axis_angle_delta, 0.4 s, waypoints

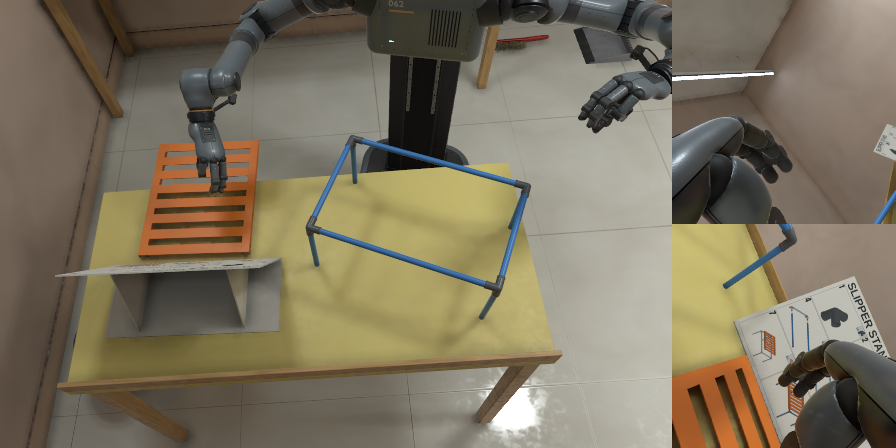R 502 -465 926, 31 -24 -92, 79 61 10, 79, tips 16 -1 124, 28 94 125, 6 95 124, -13 40 66. L 439 354 1199, 56 -53 -63, -42 48 -77, 52, tips 16 -13 123, 27 -81 125, 6 -81 125, -13 -40 67. Base. Camera 1215 70 2051, -48 -15 -86, -20 98 -6

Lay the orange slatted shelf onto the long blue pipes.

right position: -1.2 -3.7 -3.9; rotation: 0.54 0.42 -0.73 17.2; gripper: 7.9; thumb: 0.0 0.0 0.0; index: 0.1 0.0 0.0; middle: 0.0 0.0 0.0; ring: 0.0 0.0 -0.1
left position: 0.1 0.0 0.3; rotation: -0.46 0.74 0.49 3.1; thumb: 0.0 0.0 0.0; index: 0.0 0.0 0.0; middle: 0.0 0.0 0.0; ring: 0.0 0.0 0.0
base: 0.0 0.0 0.0
